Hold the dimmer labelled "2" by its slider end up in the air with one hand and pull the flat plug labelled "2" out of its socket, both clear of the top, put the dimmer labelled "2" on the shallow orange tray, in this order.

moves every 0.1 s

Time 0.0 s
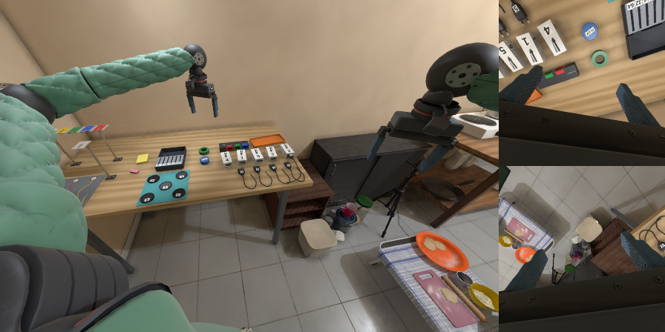C539 R598569339500600500408500538110e685531249 L449574436500600500408500538110e354537353

R501499499500500500460 L501498498500500500460
R498500503501499500460 L506500500500503499460
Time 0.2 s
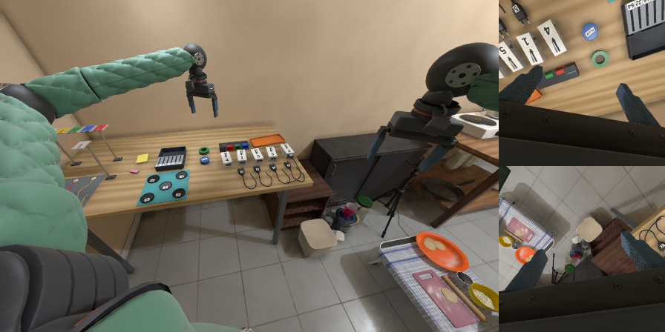C539 R598569339500600500408500538100e685531249 L449574436500600499408500539106e354537353

R495502511502498500460 L515503503500509498460
R490505521504496500469 L523506507500514496466
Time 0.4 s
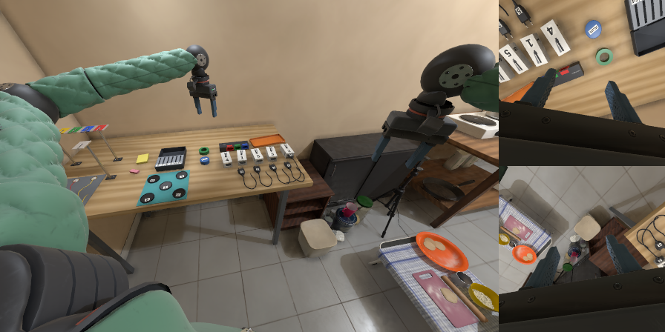C539 R597570342500600502407500537060e685531251 L453576437502600499411502546070e356537355

R486508530506494500500 L529508509500517495500
R484509535507492499500 L531509510500519495500
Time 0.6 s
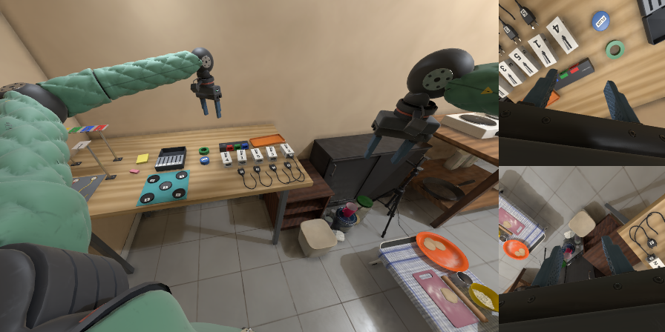C539 R593572349500600506405498532058e683532256 L459578439506600498418505557070e359537357

R483508537507492499500e487503533 L532509509500520495500
R482508537507492500500 L532508508500519494500
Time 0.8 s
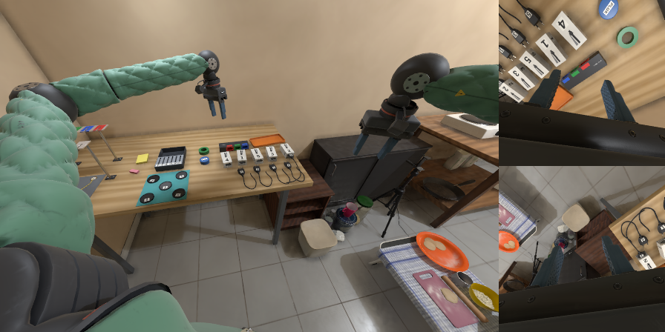C539 R589574357500599510403498526058e680532262 L466580441509600497427509568061e363538361

R482507537508492500500 L531508508500519494500e524502518
R482508537508492499500 L532508508500519494500
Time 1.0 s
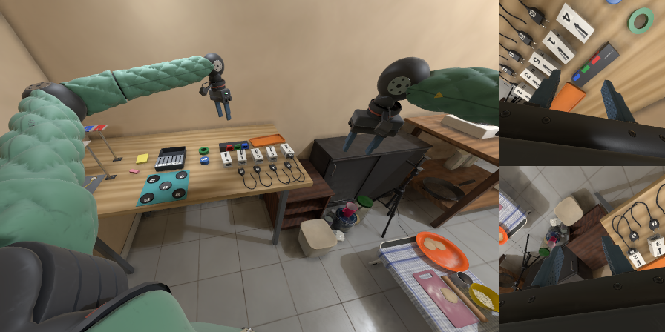C539 R585576365500599516402497520058e678533268 L472583443513599495438512578061e367538364

R483508537508492499500 L531509508500519495500
R482509537507492500500 L532510508500519495500
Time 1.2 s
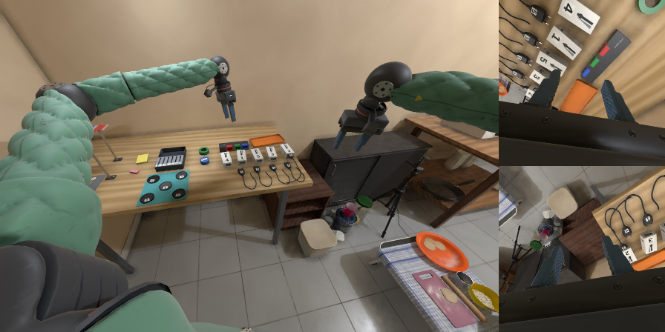C539 R582579373499598520401497514058e675535274 L479585445516599493450514585061e371539367

R482508537507492500500 L532508509500519494500
R482507537508492500500 L531508509500519494500
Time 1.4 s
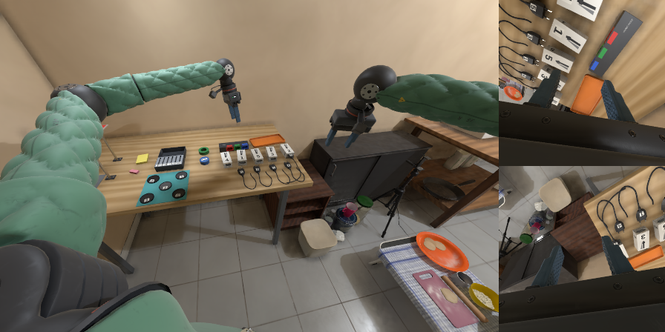C539 R578581381498597524400496508058e672536280 L485587447519598490463517591061e376541370

R482507537508492500500 L531508508500519495500
R482507537508492500500e482508527 L532508507500520495500e536506519
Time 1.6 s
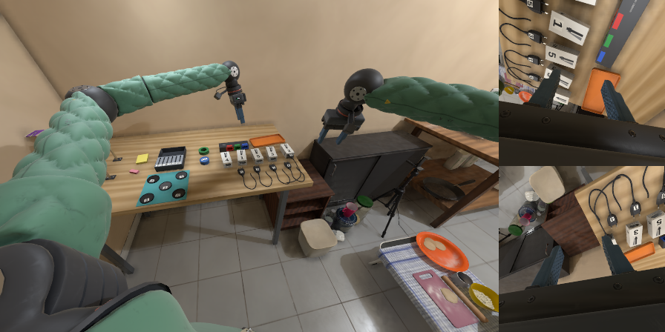C539 R574582389497596529400496502058e668538285 L492589449520597487477518596061e382542373

R483508537508493499500 L531508508500519494500
R482507537508493499500 L530508508500519494500
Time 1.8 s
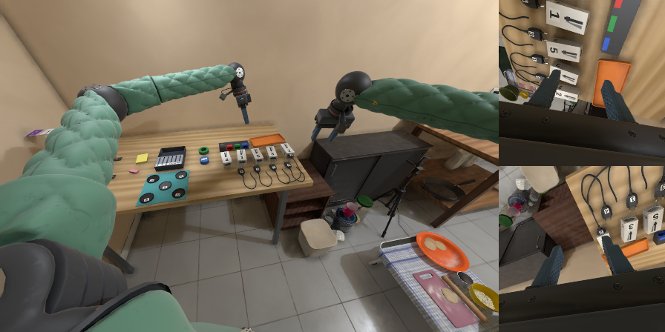C539 R570584397496594534400497497058e665538290 L498591451523596483492519598061e388542376

R481507537508492500500 L530509508500519495500
R482507537508492500500 L531508508500519495500
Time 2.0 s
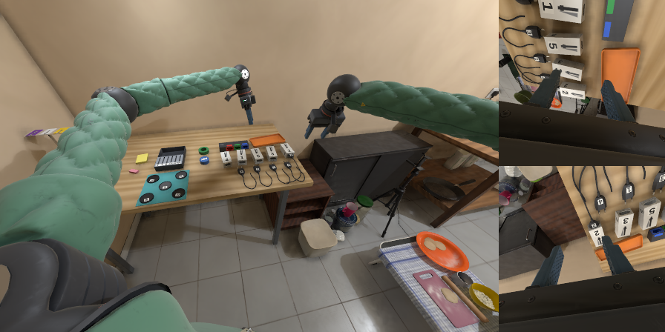C539 R566586405494592538400497491058e661540294 L504593453523595480506519598061e394545379

R483508537508492500500 L531509507500519494500
R482508536507492500500 L531508508500519494500
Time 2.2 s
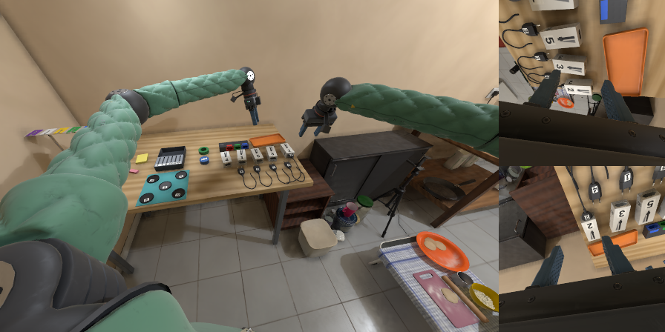C539 R562588413492590543401498485058e657542299 L511595455525594476521519596061e401547382

R483507534507493499500 L529509508500519495500e546511514
R486504528506494499500 L531508508500519495500e549509513
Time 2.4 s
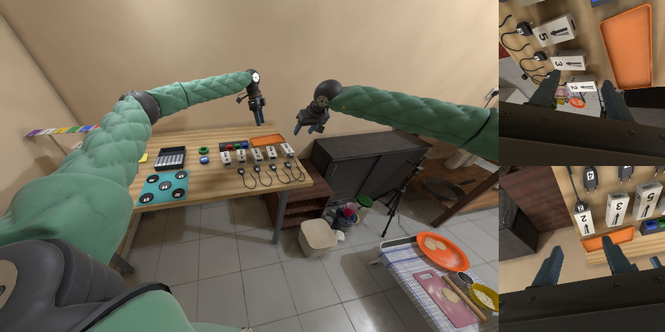C539 R558590420490588546402499480058e653544303 L517597457524593472535519592061e409548384

R490503520505496500500 L530508507500518494500
R495500511503497500500 L532509507500519494500
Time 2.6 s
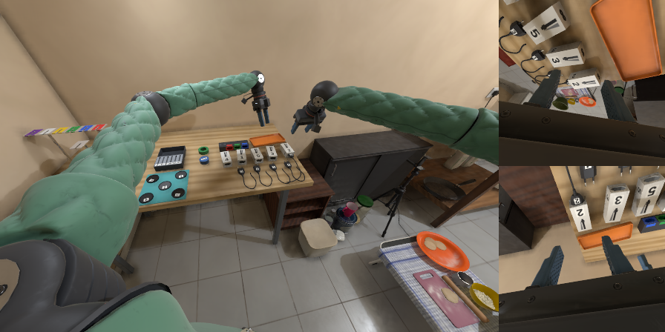C539 R556590424489587548403500477058e651545305 L523600459525592468548517586061e416550386

R498499504502499500500 L534511508500519495500
L536511509501520495500
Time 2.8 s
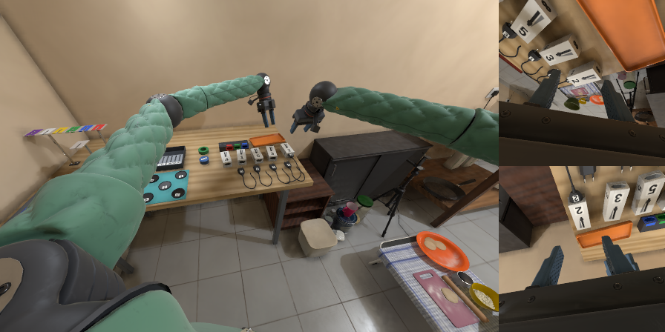C539 R556590425489587549403500477058e650545306 L531602461523591464561515578061e426552388

L534513508501519495500
L529514505500519495500e563513502
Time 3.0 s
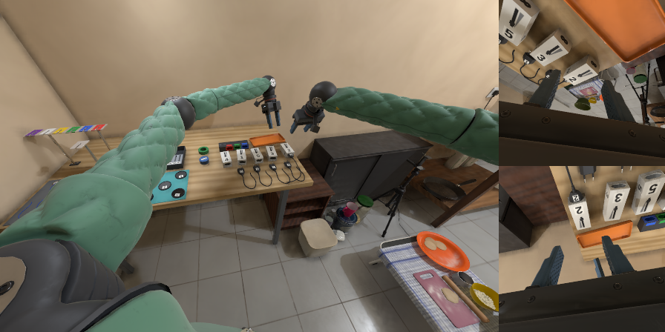C539 R556591425489587549403500477058e650545306 L537605463521590461571513569061e437555389

L526514503500519494500e561510500
R500498498 L522514500500519494500e558512498
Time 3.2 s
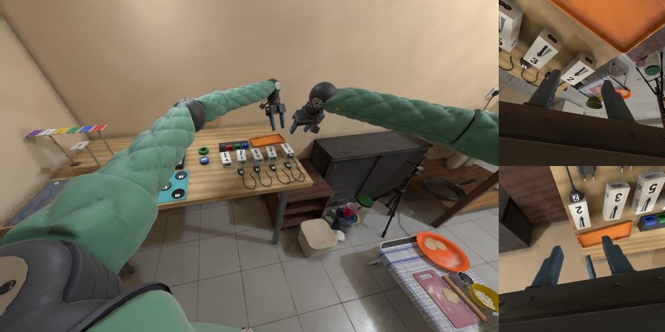C539 R556591425489587549403500477058e650546306 L542609464520589458581509558061e446556389

L517515497500519495500
L513515494500519495500
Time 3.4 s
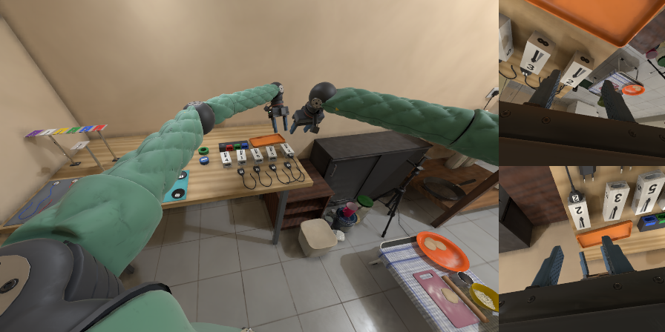C539 R556591425489587549403500477058e650546306 L546613464517588455589506546061e454559389

L508514492500518495500
L505515490500517495500
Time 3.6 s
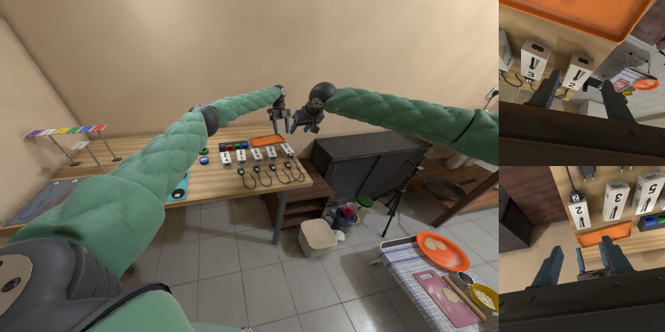C539 R556591425489587549403500477058e650546306 L547616462514587453594503533061e458561389

L503515488500514496500
L501510491501508498500
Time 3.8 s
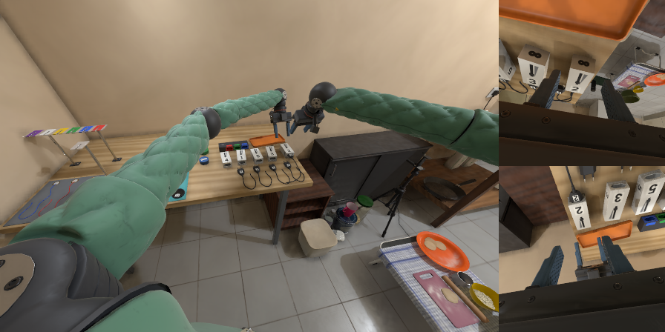C539 R556591425489586549403500477058e650546306 L548620460512586451597500525061e459563388

L500504495
L499499498500501500500
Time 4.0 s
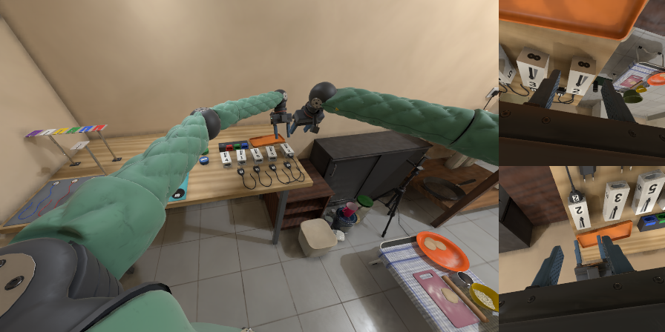C539 R556591425489586549403500477058e650546306 L548620460512587452597500523061e459564388

hold
L500499498
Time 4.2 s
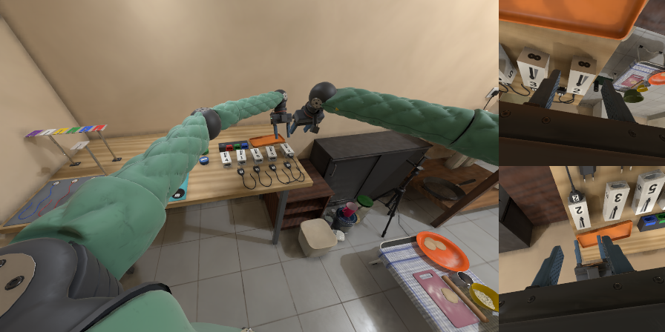C539 R556591425489586549403500477058e650546306 L548620460511587451597500523061e459564388

hold
hold
hold
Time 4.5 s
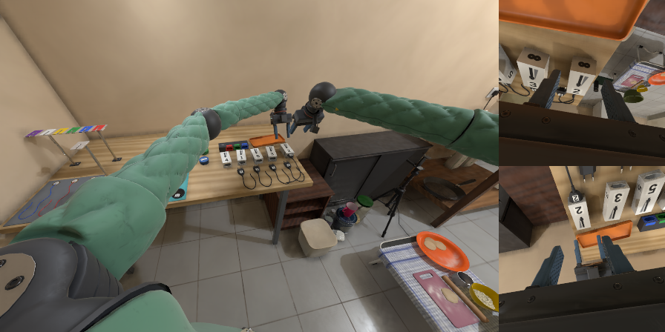C539 R556591425489587549403500477058e650546306 L548620460511587451597500523061e459564388

R500497497
hold
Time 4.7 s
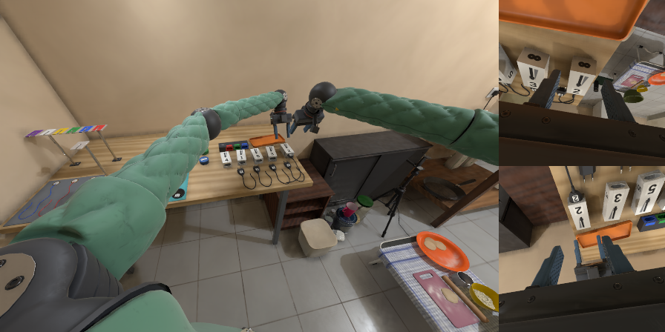C539 R556591424489586549403500477058e650546306 L548620460511587451597500523061e459564388

hold
hold
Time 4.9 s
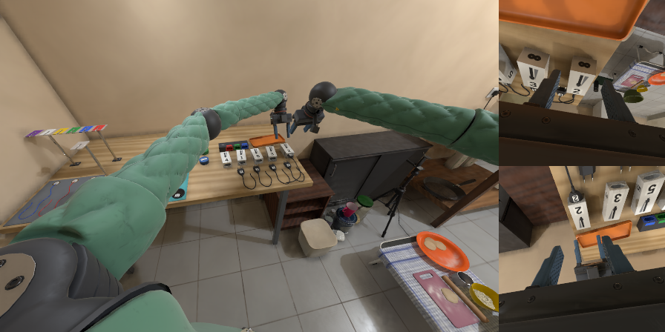C539 R556591424489586549403500477058e650545306 L548620460511587451597500523061e459564388

L502503493500499500500
L505510488
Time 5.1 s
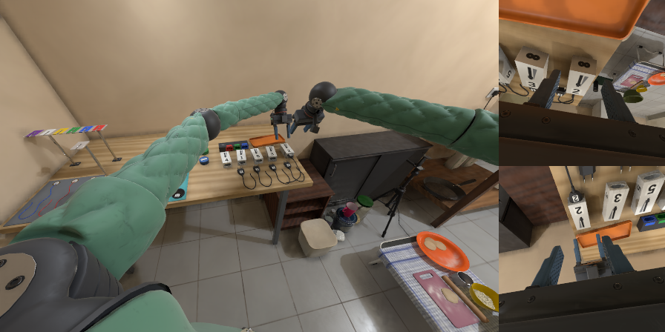C539 R556591424489586549403500477058e650545306 L548622458512587451597500524061e458564388

L505519484e508513497
L505524483e508515497
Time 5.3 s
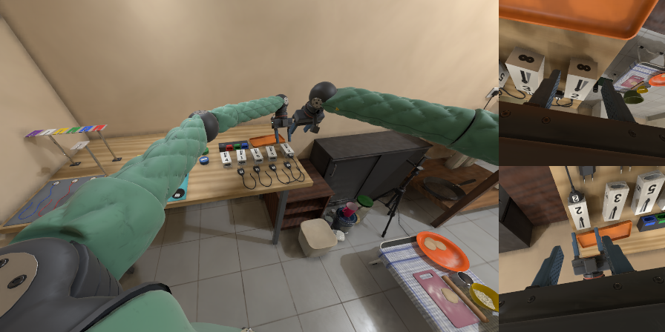C539 R556591424489587549403500477058e650545306 L549627455512587451597500524061e456566388

L504521486e510515497
L503515489
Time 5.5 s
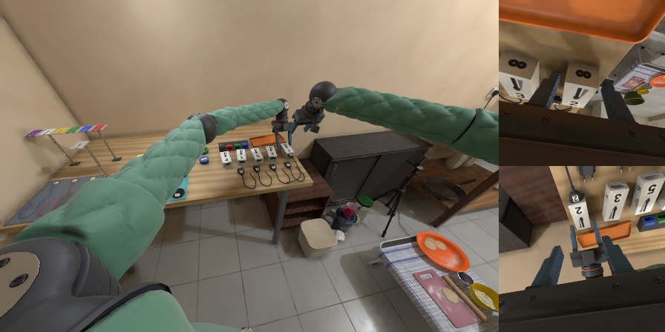C539 R556590424489587549403500477058e650545306 L550631453512587451597500524061e455568388

L501507494
L500501496
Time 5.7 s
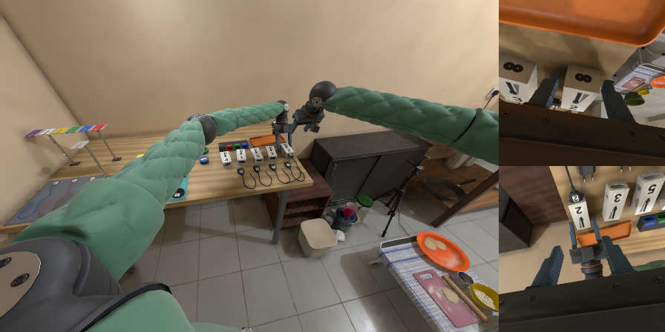C539 R556590424489587549403500477058e650545306 L550632452512586451597500524061e454569388

L500498498501500500500
L500498498501500500460
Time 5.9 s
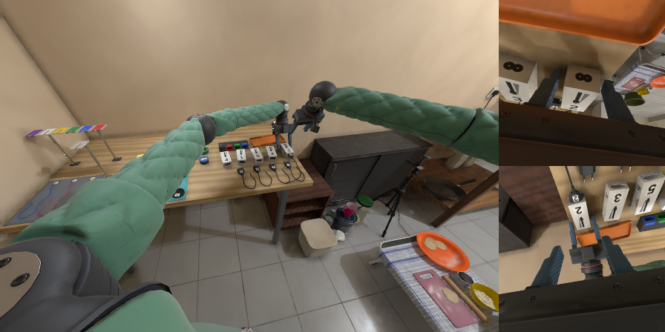C539 R556590424489586549403500477058e650545306 L550632452512587452597500524061e454569388

L500498499500500500460
L500499499500500500460
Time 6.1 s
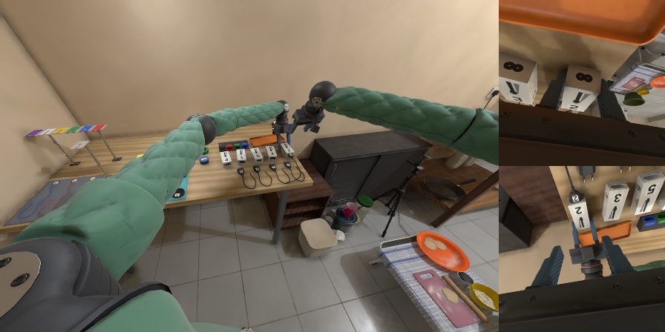C539 R556590424489586549403500477058e650545306 L550632452512587452597500524044e454569388

L500499498500500500460
L500499498500500500490
L500499498500500500490
L500499498500500500490
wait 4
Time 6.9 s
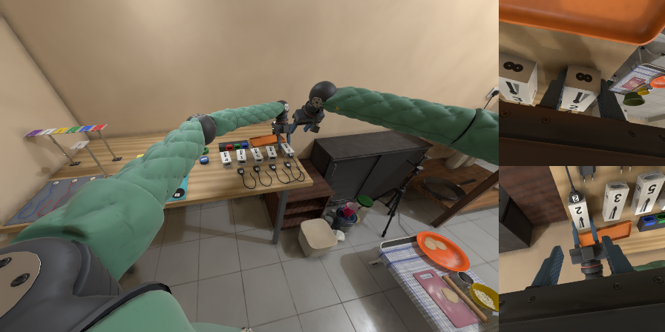C539 R556590424489587549403500477058e650545306 L550632452512587452597500524044e454569388

L500486498
L500472498
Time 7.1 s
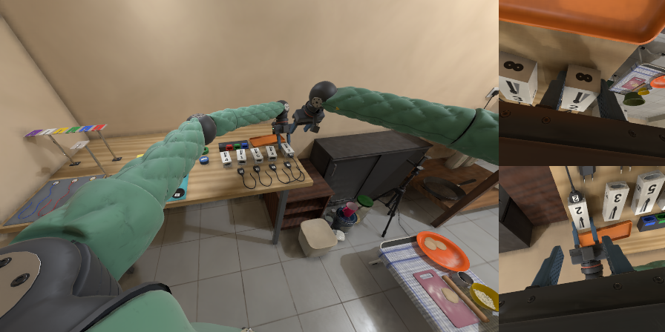C539 R556590424489587549403500477058e650545306 L550631452512587452597500524044e454569388

L500458499e511484499
L500451498e514480501
